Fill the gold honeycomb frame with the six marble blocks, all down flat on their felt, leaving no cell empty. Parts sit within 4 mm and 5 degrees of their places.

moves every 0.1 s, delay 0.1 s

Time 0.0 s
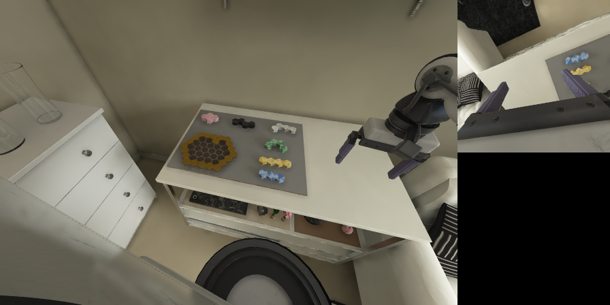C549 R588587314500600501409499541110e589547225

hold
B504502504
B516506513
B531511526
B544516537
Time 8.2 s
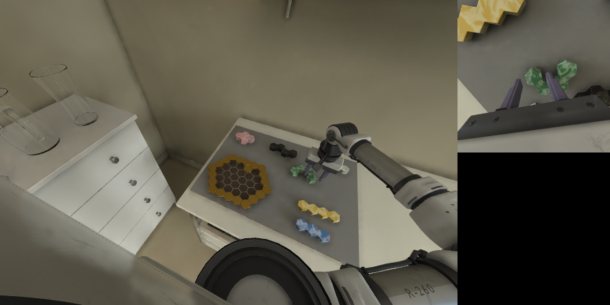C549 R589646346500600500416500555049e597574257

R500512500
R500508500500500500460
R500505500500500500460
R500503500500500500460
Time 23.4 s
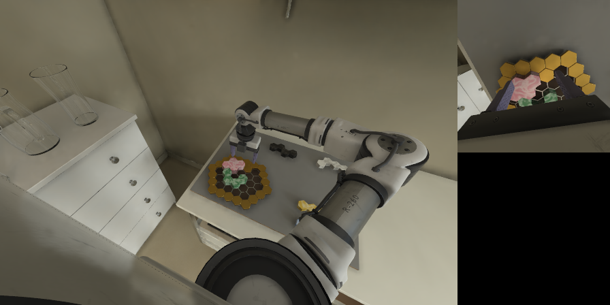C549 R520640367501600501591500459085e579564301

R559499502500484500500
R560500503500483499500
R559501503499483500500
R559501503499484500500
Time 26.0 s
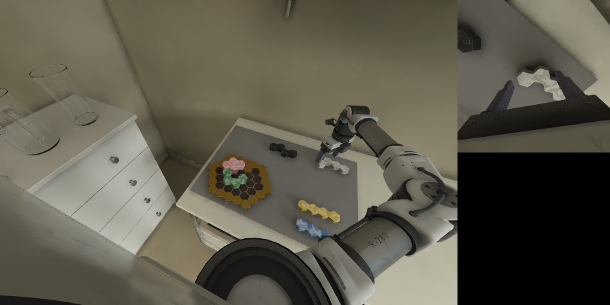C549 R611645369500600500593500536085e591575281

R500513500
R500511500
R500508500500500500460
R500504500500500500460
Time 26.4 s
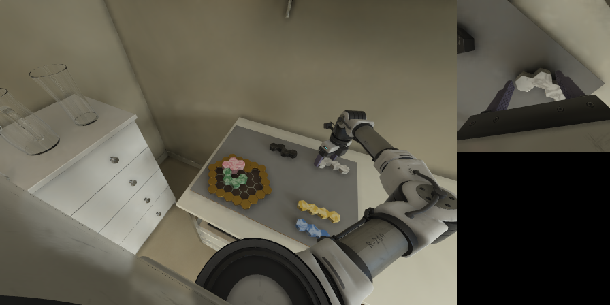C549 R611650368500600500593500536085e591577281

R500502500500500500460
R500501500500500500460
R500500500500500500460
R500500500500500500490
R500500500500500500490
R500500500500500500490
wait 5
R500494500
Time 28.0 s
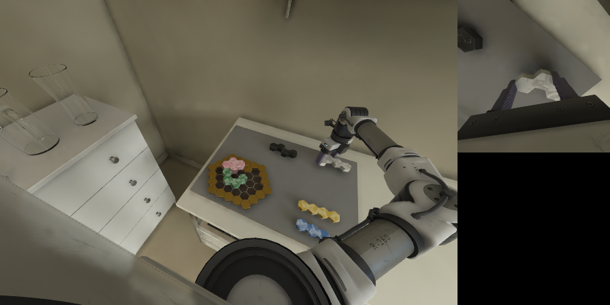C549 R609644368500600500593500536071e591575280

R450481486500481500500
R444492484499473500500
R445496484499467500500
R446499485499464501500
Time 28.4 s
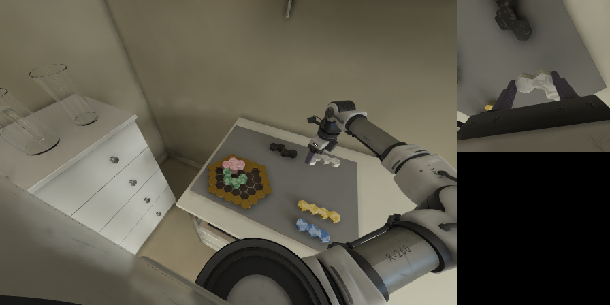C549 R589637362501600500579500562071e593568273

R447499485500463501500
R447500485500463501500
R447499485500464500500
R447499485499464500500
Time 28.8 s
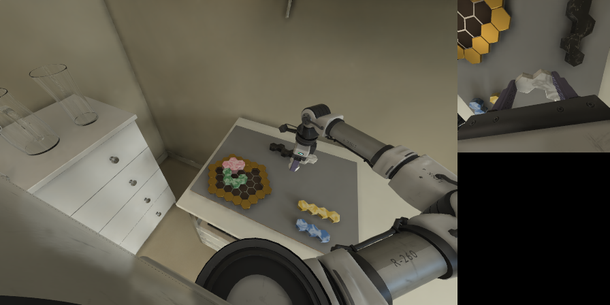C549 R567637356500600500537500593071e594567271

R447499485499464500500e497501510
R447500486500464500500e496503513
R447500486500464500500e495504516
R447499485500464500500e493501519
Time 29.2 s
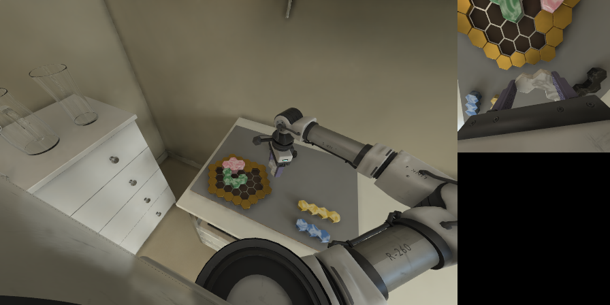C549 R545637351501600500486500599071e593567274

R447499485500464500500
R447499485500464500500
R447499485500465501500
R447500485500466501500
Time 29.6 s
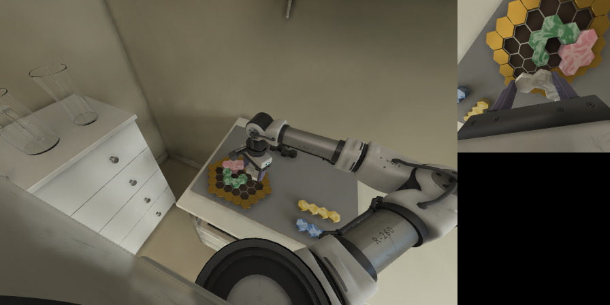C549 R523637345502600501438501579071e590567283

R448501486500468500500
R453503487500476500500
R461506489500486500500
R474508492500494501500
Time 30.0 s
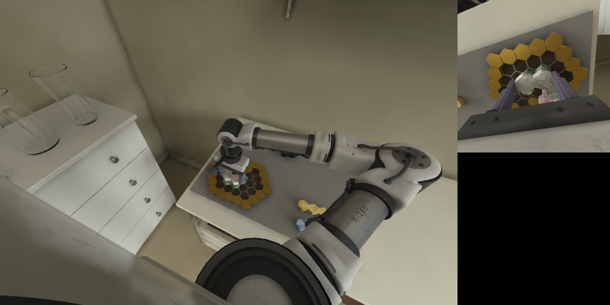C549 R502638339501600501413501549071e582568297

R485508496
R494504498500499500500
R498501499
R500499500501500500500
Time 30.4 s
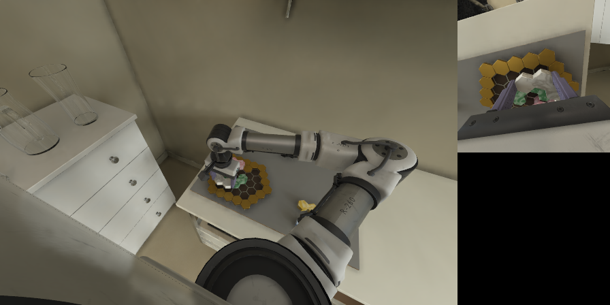C549 R496641338501600501411501545071e578569303

hold
hold
R501501501500500501500
R501504501500501502500
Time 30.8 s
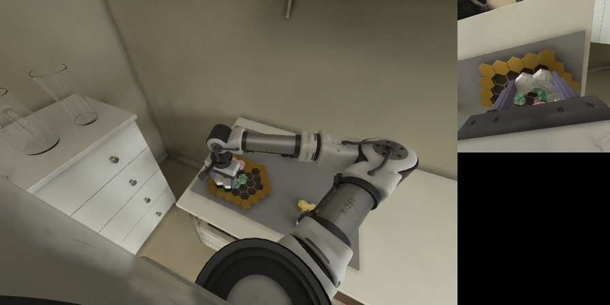C549 R496641338501600501411500545071e578569303

R500509501
R499513500
R499515500
R500514500
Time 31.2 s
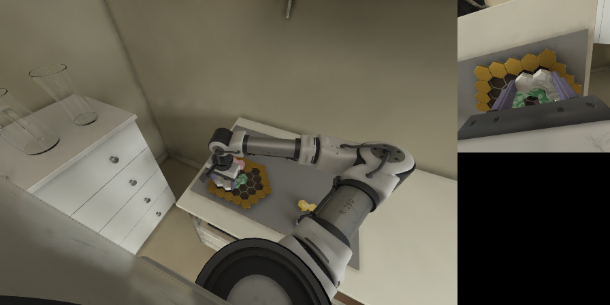C549 R496645338499600501411499546071e579572302

R500510500
R500506500
hold
hold
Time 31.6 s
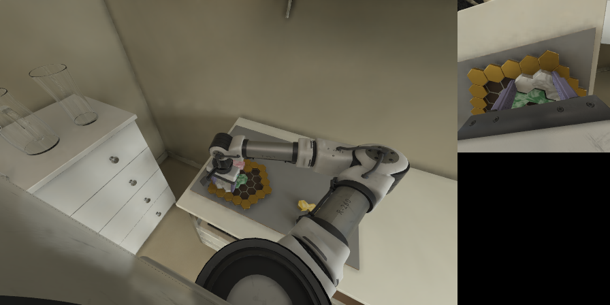C549 R496649338499600501411499546071e579574303

hold
R500500500500500500510
R500500500500500500507
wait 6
R500489500
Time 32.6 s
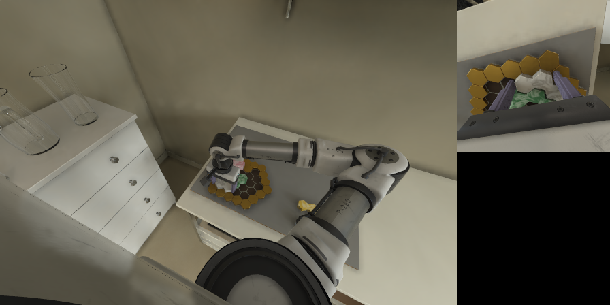C549 R496649338499600501411499546078e579574303

R502478499500500500471
R512475494500502500500
R524481487500505500500
R538488479500512500500e527493456
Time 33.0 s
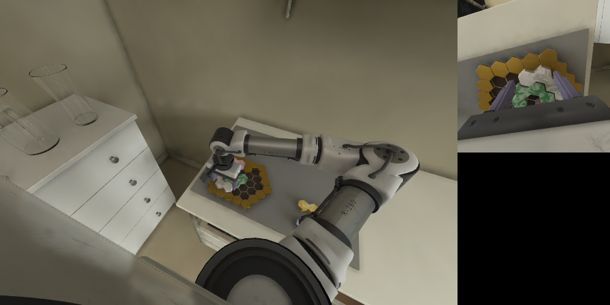C549 R498642337499600501412499547078e580570300

R546493475500519500500e531497444
R550497472499523500500
R550499472499524500500
R551500473499524500500
